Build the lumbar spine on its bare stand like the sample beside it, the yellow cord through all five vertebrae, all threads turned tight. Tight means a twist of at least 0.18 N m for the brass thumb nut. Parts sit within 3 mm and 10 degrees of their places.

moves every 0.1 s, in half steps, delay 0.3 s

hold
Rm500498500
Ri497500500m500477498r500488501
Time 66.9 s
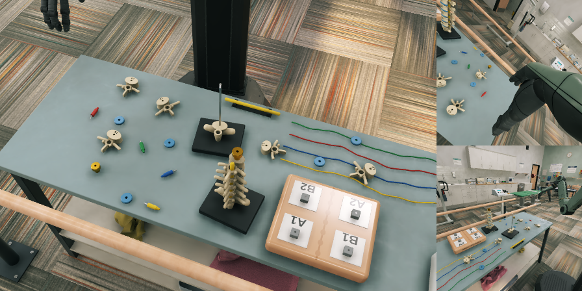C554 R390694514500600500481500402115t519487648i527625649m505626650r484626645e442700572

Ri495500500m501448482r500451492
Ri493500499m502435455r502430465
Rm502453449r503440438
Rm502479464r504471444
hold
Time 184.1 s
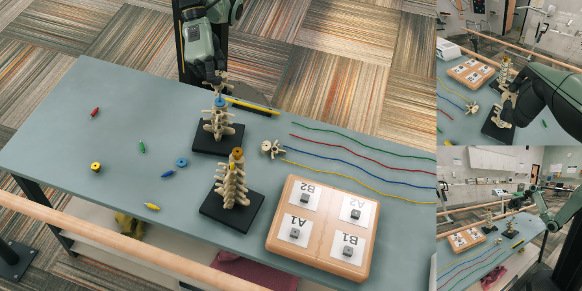C554 R498706458540591489481497402013t522533629i523577631m508554576r486552568e504717550

R500520500
R500524500
R500518500
hold
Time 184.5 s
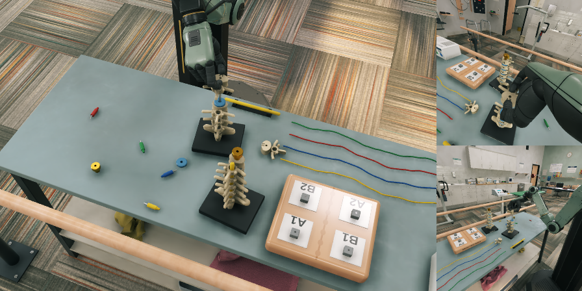C554 R499710458540591489481497402013t522533629i523577631m508554576r486552568e505718552

hold
hold
hold
hold
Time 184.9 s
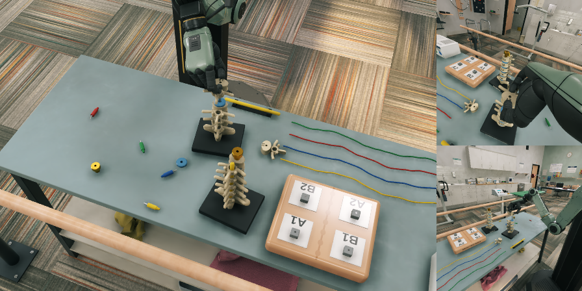C554 R499713458540591489481497402013t522533629i523577631m508554576r486552568e506719554

R500498500
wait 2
R500522500500498500500
R500544500500496500500
R500550500
R500546500500498500500
R500536500
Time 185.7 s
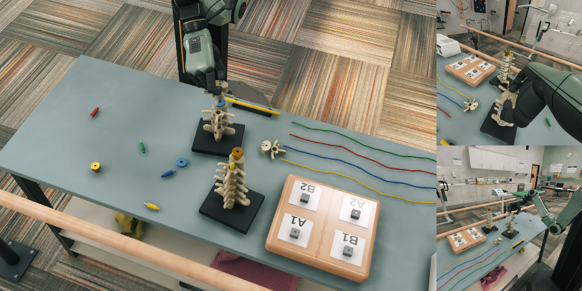C554 R499717458541591490482497402013t522533629i523577631m508554576r486552568e506719555

R500522500
R500510500
hold
hold
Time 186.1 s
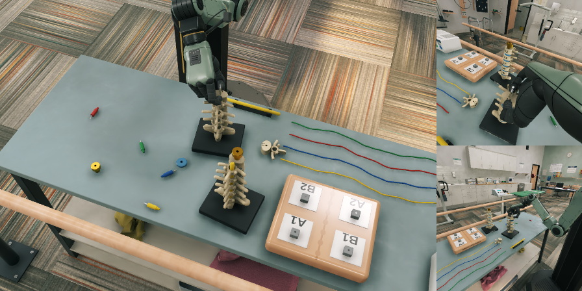C554 R499725458541591490483497401013t522533629i523577631m508554576r486552568e508720560

hold
R500498500t500509496i501491496
Rt500503499i501497499
R500496500t500499500i500501500
R498492499
R494478498t500498500
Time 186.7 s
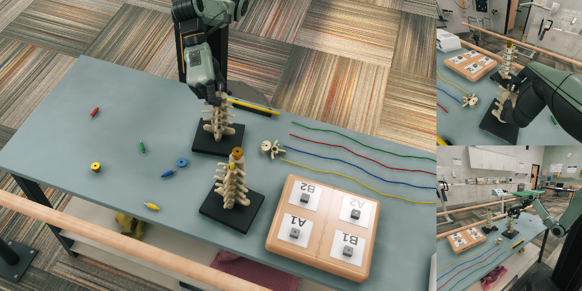C554 R499726458541591490483497401013t522533629i523577631m508554576r486552568e509721560

R484470495500496503500t500498500i499503500m500499502r500499502
R461484479501488511500t500495500i499506500m500499506r500498505
R436510462502480520500t500492501i499509499m500500507r500497508
R428542459502472520500t500492500i499509499m500500507r500497508
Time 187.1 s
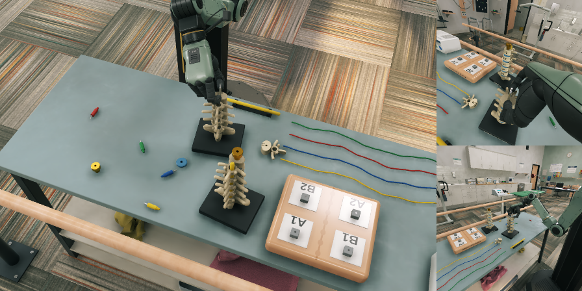C554 R498723457540591490483496401015t522532629i523578631m508554576r486552568e508720559

R433566462501468518500t500496499m500500507r500499506
R439578464499468517500m500499506r500500504
R445580459496468518500
R449578455494470521500
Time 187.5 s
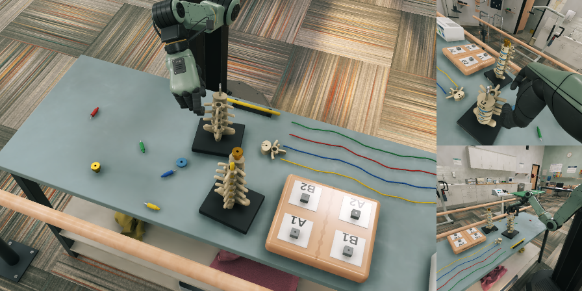C554 R484728450530595497501497400028t522523630i522588630m508553584r487548576e501716548

R453578450493470522500
R456574450494472521500
R458570454492474519500
R466566463492478517500
